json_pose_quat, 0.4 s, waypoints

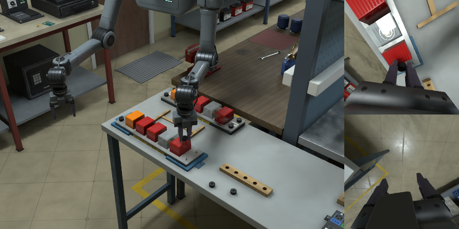R 541 -246 63, 0 0 -100, 73 -68 0, 80. L 440 356 103, 0 0 -100, -66 75 0, 24. Base. Camera 1625 1054 1154, -70 -45 -56, -53 85 -1
{"right": {"position": [0.541, -0.246, 0.063], "rotation": [0.002, 0.916, 0.401, -0.001], "gripper": 0.080}, "left": {"position": [0.440, 0.356, 0.103], "rotation": [0.001, 0.351, -0.936, 0.001], "gripper": 0.024}, "base": [0.000, 0.000, 0.000]}

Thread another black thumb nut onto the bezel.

{"left": {"position": [0.411, 0.255, 0.102], "rotation": [0.001, 0.382, -0.924, 0.003], "gripper": 0.019}}
